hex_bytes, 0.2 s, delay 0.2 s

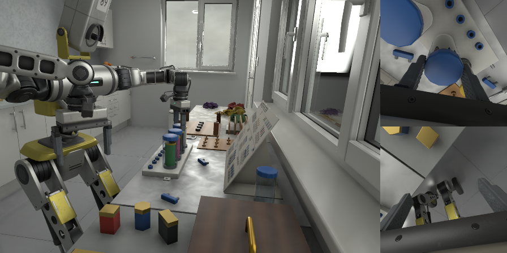R -263 239 628, 0 100 0, -72 0 -69, 110. L -39 276 1109, 0 100 0, -46 0 89, 58. Base. Camera 420, 1 24 97, 100 -3 0

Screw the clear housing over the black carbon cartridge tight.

8008008008008008000007FD7FB8057FD801D24905800800800
